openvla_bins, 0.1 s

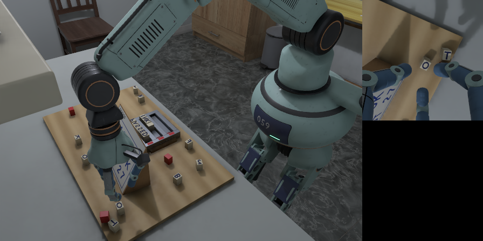R -139 149 658, 6 84 54, -89 29 -35, 35, tips 0 -26 146, 22 13 147, -23 13 146. Base. Camera 1429, 0 -78 -62

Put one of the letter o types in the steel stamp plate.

128 135 133 128 128 128 63 128 128 128 128 128 128 128 128 128 128 128 128
